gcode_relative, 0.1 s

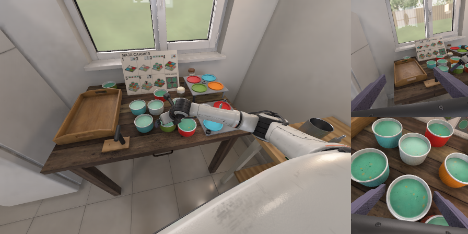R 587 -179 38, 57 7 -82, 11 -99 0, 128. L 312 377 339, 91 -36 -23, -37 -93 -1, 128. Base. Camera 144 -33 546, 64 -29 -72, -41 -91 0

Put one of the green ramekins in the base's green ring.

T1 G91 G1 X0.3 Y0.1 Z-0.1 A0.0 B0.0 C0.0 S91.0
